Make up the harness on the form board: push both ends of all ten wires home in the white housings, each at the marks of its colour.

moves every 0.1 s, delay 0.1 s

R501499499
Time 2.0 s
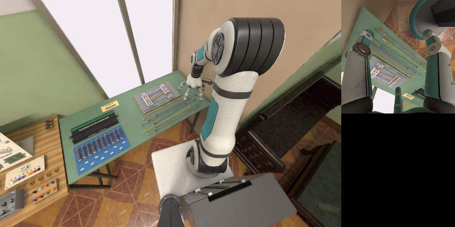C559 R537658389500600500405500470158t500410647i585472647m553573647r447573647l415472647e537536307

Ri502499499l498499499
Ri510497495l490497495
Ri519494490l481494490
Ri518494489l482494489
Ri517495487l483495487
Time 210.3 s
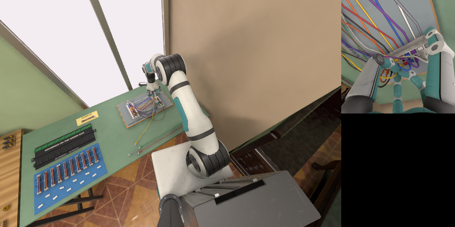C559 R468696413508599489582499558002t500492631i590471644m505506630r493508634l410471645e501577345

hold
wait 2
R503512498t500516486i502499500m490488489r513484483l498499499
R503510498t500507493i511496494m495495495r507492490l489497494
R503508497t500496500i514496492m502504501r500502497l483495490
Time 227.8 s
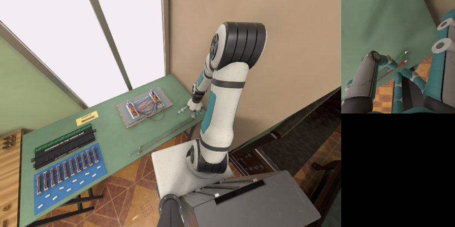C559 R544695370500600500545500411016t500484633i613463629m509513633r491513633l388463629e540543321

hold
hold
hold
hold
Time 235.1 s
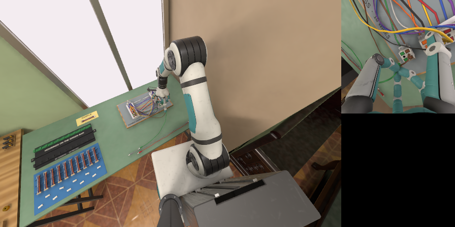C559 R483689389501599484581508557002t500491632i591470645m506505631r493507634l411471645e511556332

R498506499m496497498
R500502499501500499500
Rt500506496
R501499499m496497497r506495494
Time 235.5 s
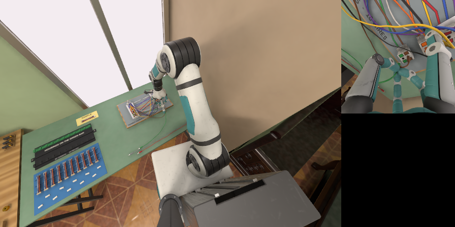C559 R482691389508599488582500557002t500491632i591470645m505505631r493507634l411471645e509557332

hold
hold
Rt500506495r506494494
hold
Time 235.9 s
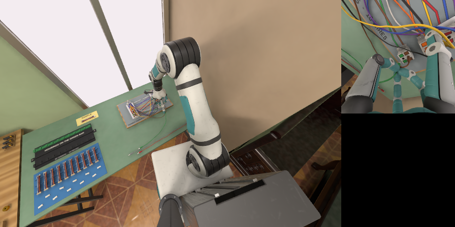C559 R482691389508599488582500557001t500491632i591470645m505505632r493507634l411471645e509557332

hold
hold
hold
hold
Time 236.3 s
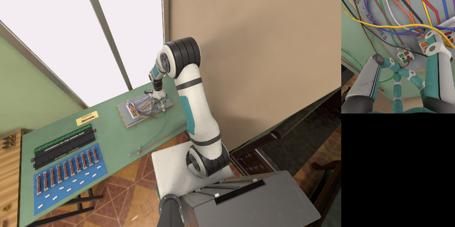C559 R482691389508599488582500557001t500491632i591470645m505505632r493507634l411471645e509557332

hold
hold
hold
hold
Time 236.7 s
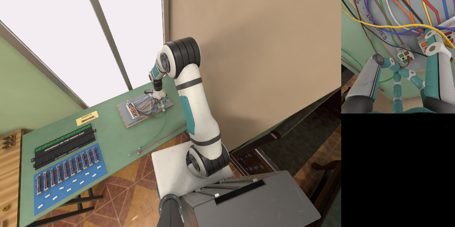C559 R482691389508599488582500557001t500491632i591470645m505505632r493507634l411471645e509557332

hold
hold
hold
hold
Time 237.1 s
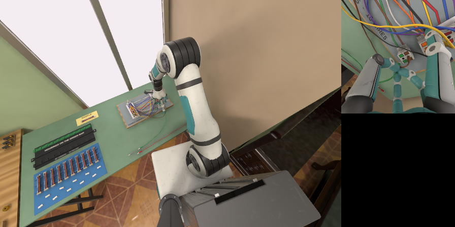C559 R482691389508599488582500557001t500491632i591470645m505505632r493507634l411471645e509557332

hold
hold
R499501503
R497504506
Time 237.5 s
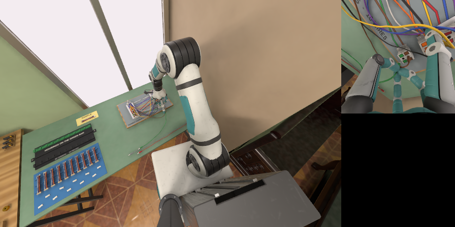C559 R482691389508599488582500557001t500491632i591470645m505505632r493507634l411471645e509557332

R497506505
R500505502
R502503502
R503502503
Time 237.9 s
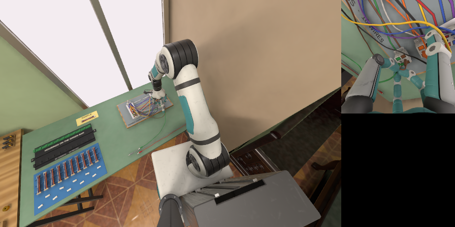C559 R481693391508599488582500557001t500491632i591470645m505505631r493507634l411471645e508559334

R502502502
hold
hold
hold
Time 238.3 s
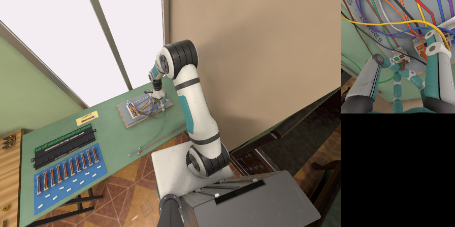C559 R481694392508599488582500557002t500491632i591470645m505505632r493507634l411471645e508560334

R501503499t500511491i502500499m493492493r509490490l497499499
R501505499t500517484m490488486r513485483
R502506499t500519482i501500499m489486485r514484481l499500499
R502508498l501500500
R502510498i499500500l502500501
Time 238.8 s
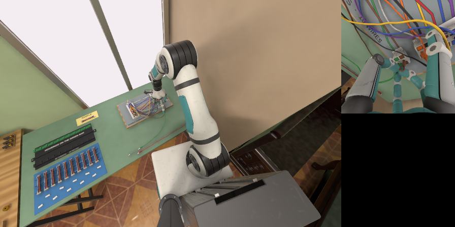C559 R481695392508599489582500557001t500492632i592470644m505505631r493507634l409471644e507561335

R502509498i498501501l501500501
R502511498
R502513498
R502514498
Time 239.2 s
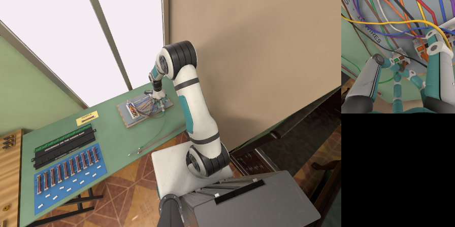C559 R481696393508599489582500558002t500492631i590471645m505506631r493507634l410470645e507561336

hold
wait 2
R502511498t500518484i499500500m489486486
R502510498t500513489i505498497m492490491r510488486l494498497
R502508498t500502497i513495492m499499498r503497494l484495490
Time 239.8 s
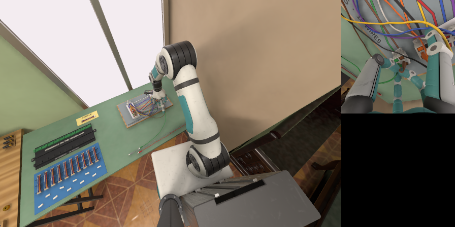C559 R481696393508599489582500558002t500492631i590471645m505506631r493508634l410470645e507561336

R502506498t500493501i518494489m503506502r498504498l483495489
R502504498t500492502i516495489m504507503r497506499l487496491
Rt500492503i511496491m505508504r497506501l490497492
Rt500497501m504506503r499503501
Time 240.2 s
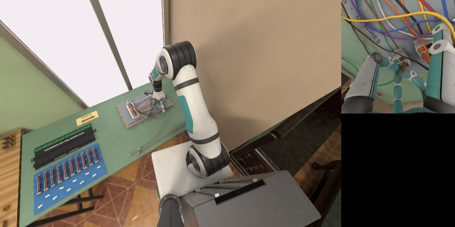C559 R481697392508599488582500557012t500485632i609465633m508511631r491512632l392465634e507561335

Rm503504502
Rt500501500i504499496m500501500
Rm499499499
R504493494m499498499
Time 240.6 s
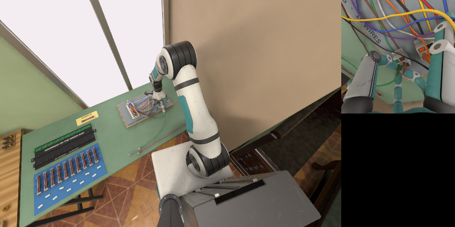C559 R481697392508599488582500557018t500484633i611464631m510515633r490514633l388464630e507561335

R510481486
R511467482503499501500
R509456484507499504500
R500459477508492506500i504498496
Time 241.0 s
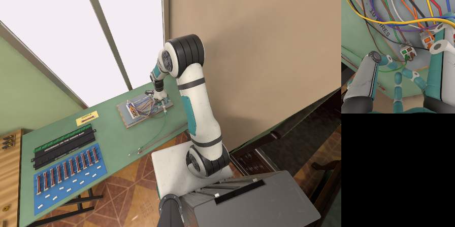C559 R485684385505600494581499558017t500484633i611464631m510513632r490514633l388464630e513549324

R488473461506479506500i505498495
R478488447503469503500i503499497
R474498441501465501500i500500499
R474502439499464500500i499500501
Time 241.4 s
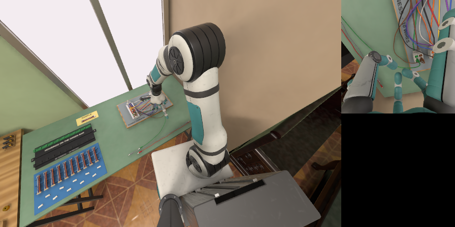C559 R475678362501600501545499589017t500484633i613463629m510513632r490514633l388464630e514539308

R474503438499464500500
R474503438499463501500
R474503438499463501500
R475504439499464500500
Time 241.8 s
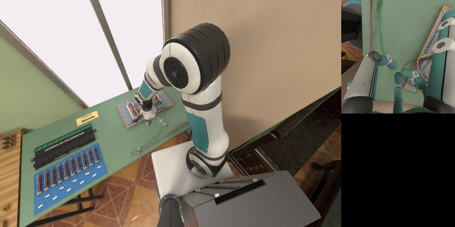C559 R465679338500600501499499600017t500484633i613463629m510513632r490514633l388464630e512536296

R475507439499465500500
R477516445499469500500
R482529455499476500500
R487535466499483501500
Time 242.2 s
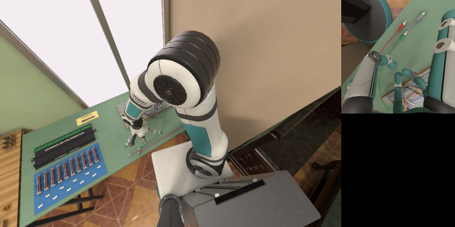C559 R455686315501600501454499589017t500484633i613463629m510513632r490514633l388464630e503537291

R492532476499489501500
R496522485499494501500
R499510494
hold
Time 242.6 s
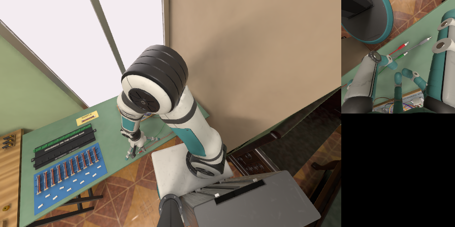C559 R453696308500600500444500583017t500484633i613463629m510513632r490514633l388464630e495542291

R501499500500500500500
hold
hold
R497516499497501496500
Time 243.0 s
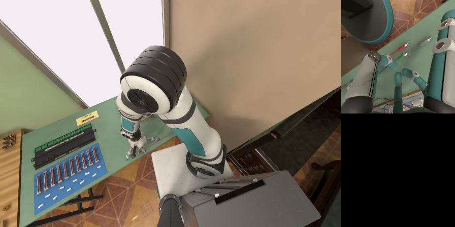C559 R453696308500600500444500583017t500484633i613463629m510513632r490514633l388464630e494542291

R495531498496501492500
R496532499497501493500
R499522500
R502511499499500499500
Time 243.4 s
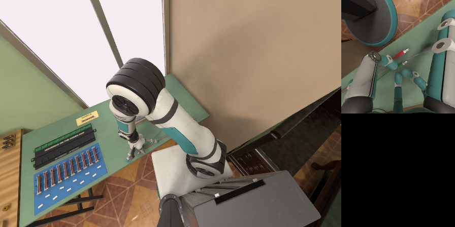C559 R451708307509600496446508584017t500484633i613463629m510513632r490514633l388464630e483552296

hold
hold
Rt500502500m499499500r501499500
Rt500505500m497496500r503496500
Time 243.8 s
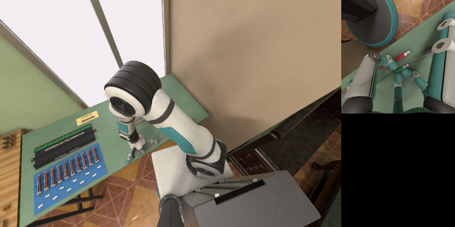C559 R451709307510599495446509584016t500485633i613463629m510513632r490513633l388464630e481552296

Rt500505500r503496500
Rt500505500m497496500r503496500
Rt500505500m497496500r503496500
Rt500505500m497496500r503496500
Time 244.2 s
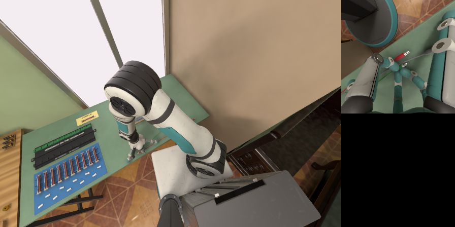C559 R451709307510599496446509584006t500491633i613463629m507509634r493509634l388464630e481552296

Rt500501498m499499498r501498498
Rt500505496i498501502m496495496r504495496l501500501
Rt500508494i494502505m495493494r505493494l504501504
Rt500509494i493503506m494492494r506493494l507502506
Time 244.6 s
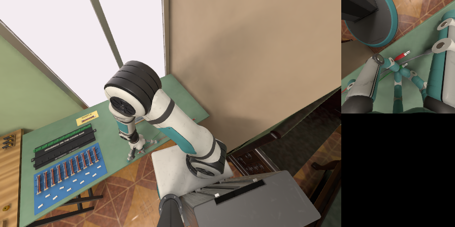C559 R451709307510599496446509584005t500491633i611464631m507509634r493509634l389464631e481552296

R500499501i494502505l507502506
R499498503i494502505l506502505
R498498505i494502505r506492493l506502504
R497498506i494502505m495492493
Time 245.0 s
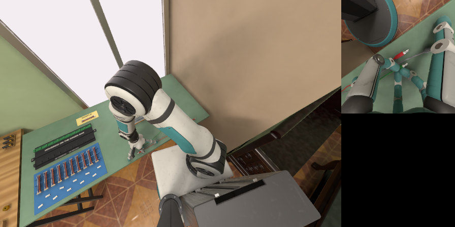C559 R450709308509599495446509583005t500491633i605466636m506509635r493509634l398467638e482552297

R497500506i494502504l503501502
R498501504l505502503
R500502501t500506495i497502502m496494495r504494495
R501502500t500502498i499501501m499498498r502498498l501500500
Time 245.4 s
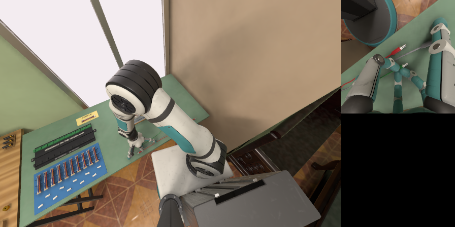C559 R449709310509599495445509583005t500491633i603465637m506509635r493509634l403469642e481553298

Rt500499500i499501501m500501500r500501500l497499498
hold
Rt500499500i499502501m501501500r499501500
Rt500498500m501501500r499501500
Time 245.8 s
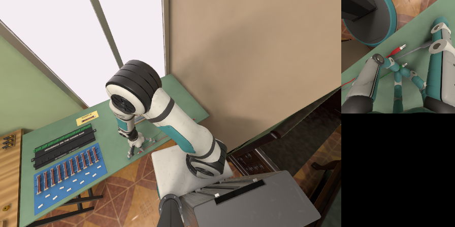C559 R449709310509599495445509583007t500490633i604464636m507510635r492510635l401468640e481553298

Rt500496500m502503500r498503500
Rt500494500i501502500m503504499r497504499l495498497
Ri505501497m502503499r498503499l491497493
Ri506501495m501501499r500501499l491497492
Rt500499499i505500496m500500499l493498494
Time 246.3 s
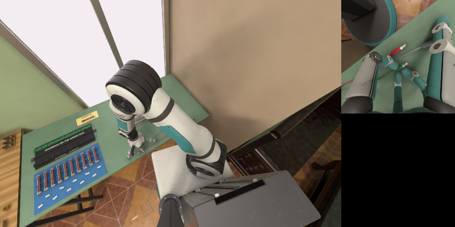C559 R449709310509599495446509583017t500484633i608465634m510513633r490513634l395466636e481553298

Rt500500499i506499494l492498493
Ri507498493r500500499l494498495
Ri507498493l497499497
Ri505498495
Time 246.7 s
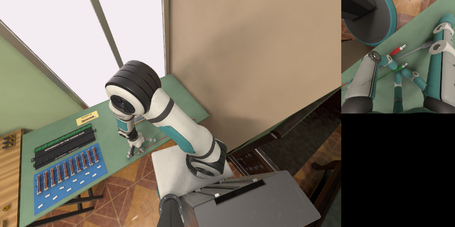C559 R449709310510599495446509583016t500484633i611465631m509513633r491513633l388464630e481553298

Ri503498497
R503500500i501499498
R505501501i500499500
R505501501
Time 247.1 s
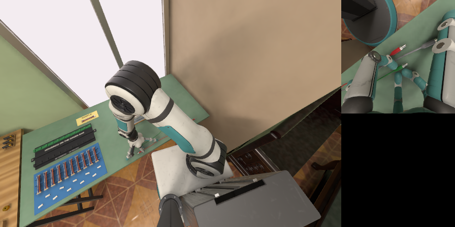C559 R450709310510599496446509584016t500484633i613463629m509513632r490513633l388463629e481553298

R504501501
R503501500
hold
Rt500502500m499500501r501499500
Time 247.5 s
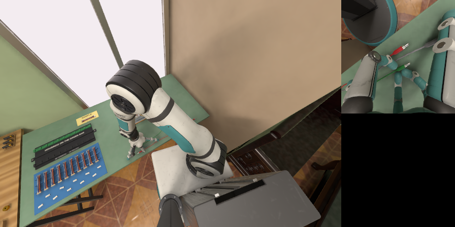C559 R450710311509599496446509584016t500484633i613463629m510512631r491513632l388463629e481553298

Rt500505500m497497501r503496500
Rt500505500
Rt500505500m498497501r502496500
Rt500505500m498497501r503496500
Rt500499500m500501501r503496500
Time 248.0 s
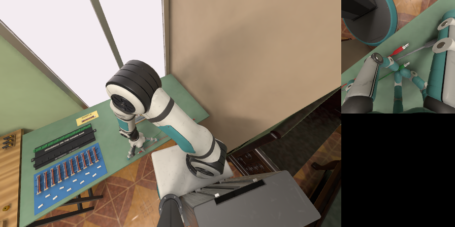C559 R450710311509599496446509584006t500489633i613463629m507509632r493509632l388463629e481553298

Rt500499499r503496500
Rt500503498i499501501m499499499r502499498
Rt500506497i497501502m497497498r502498497l504501503
Ri496502504l506502505
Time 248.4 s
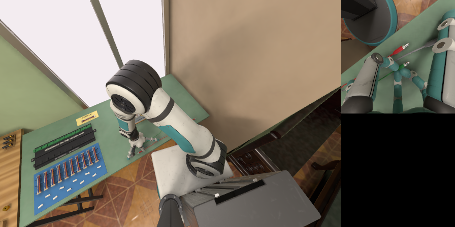C559 R450710311509599496446509584005t500490633i612463630m507509632r494507633l388464630e481553298

Rt500505497i494502505l506502505
Rt500505497i494502505l505502504
Ri494502505r503497497l506502505
R502499500500501500500t500506496i494502505m497495497l506502504
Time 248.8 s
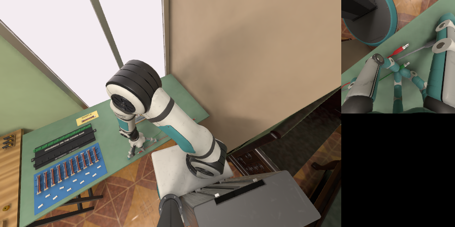C559 R450710311509599495446509584004t500491632i609465632m507509632r494508633l395466635e481553298

R502484502500502500500r504496496l506502504
R501470506500506499500t500506495i494502505m496494495l506502504
R498472518498519498500t500507495i494502504r504495495l507502504
R495484530496531496500i494502504l507502504
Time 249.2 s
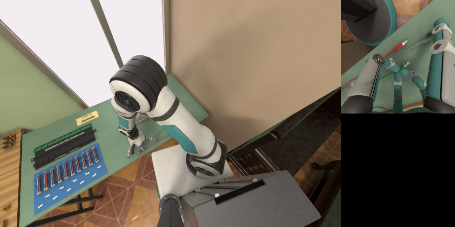C559 R450702313509599494453510588004t500491632i603466637m507509633r494508633l402468640e488548298

R494494537494537496500i494502504l506502503
R494498537493538498500i494502504l505502502
R495500536493538499500
R496500536494538499500
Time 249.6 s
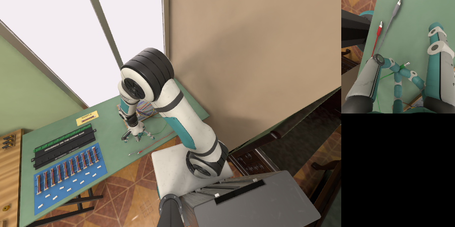C559 R448699328506598480506520598004t500492633i596469642m507510633r494508633l410471644e489553310

R496500536494538500500
R496500536494538502500
R495501536494538503500
R495501535495535503500
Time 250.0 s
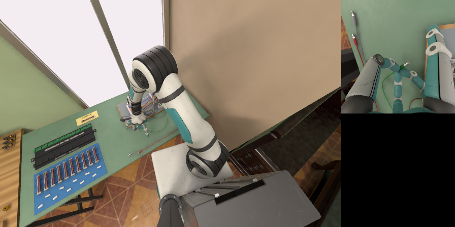C559 R445700343491595470559529576004t500492633i594469643m507510633r494508633l411471644e493557321

R493506530497523502500
R490509524499511501500
R493507513
hold
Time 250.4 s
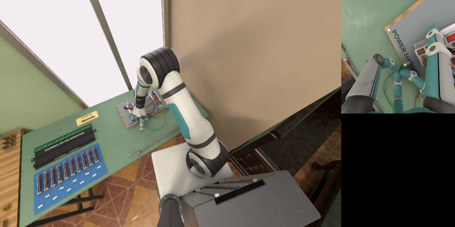C559 R440703355480593470578534553004t500492633i594469643m507510633r494508633l411471644e493563327

R501498500501500501500
hold
hold
R500501504
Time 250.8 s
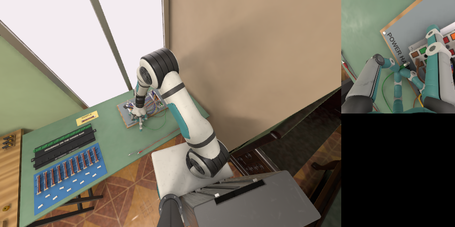C559 R440703356479593471577534554004t500492633i594469643m507510633r494508633l411471644e493563327

R499502507
R498499505
R497494501
R497492501
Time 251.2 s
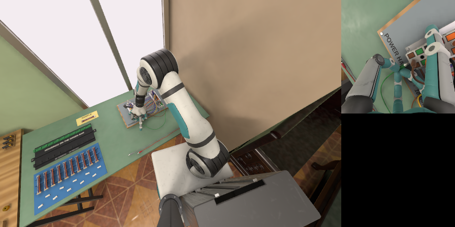C559 R439703358479593471577534554004t500492633i592468644m507510633r494508633l411471644e492563328

R497491503
R498491505
R498491506
R498492507
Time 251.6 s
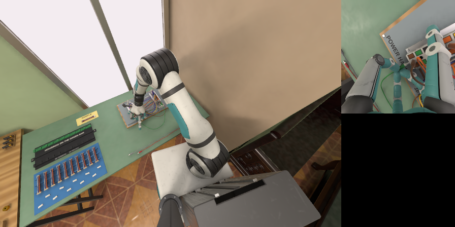C559 R438700359480593471577534554005t500492633i594469644m505511634r493507632l411471644e493562327

R498493507
R499494505
R499495504t500505496m497497498r504496497l500500501
R500496504t500501499m498500500r503498499
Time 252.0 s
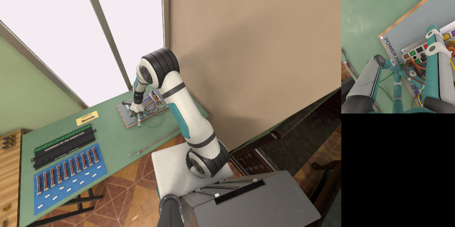C559 R437697361479593471577534554000t500494631i594469644m506506630r493507632l411471644e493562327

R500497505i502500499r503499499l498499499
R499497506i502499498l497499498
R499498505i503499498l496499498
R499499504i502499499l496499498
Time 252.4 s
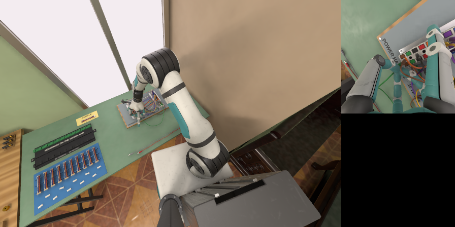C559 R436697364479593471577534554000t500494631i595469643m506506631r493506632l408470644e493563328

R500496502i499500500
R503483497502500498500i500500499
R506468491505500496500i501500499
R505458490507500494500i500501500m498499499r503498498
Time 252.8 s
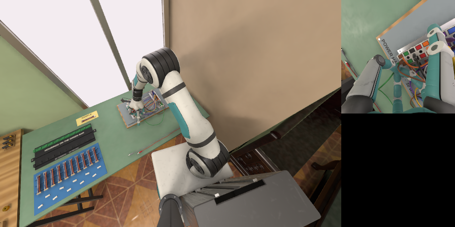C559 R437690363482595474578530555000t500494631i596469642m506506631r493506632l405470642e495558324

R501457494509500492500t500502498i498501501l501500500
R485468503512500488500t500503498i496501502m497498499l503500501
R471484510514500485500t500503497i496501502m497498498r504497497l503501502
R476503509508500488500t500504497i496501502m496497497r505497496l503501502
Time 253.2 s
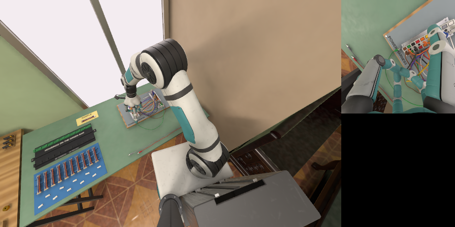C559 R433677364495599488581511557000t500494631i594470643m506506631r493506632l407470643e492553315

R492507503t500505496m496497497r505496496l503501502
Ri498501501
R503498499i498500501
Rt500502499i494502503m497499499r503498498l504502502
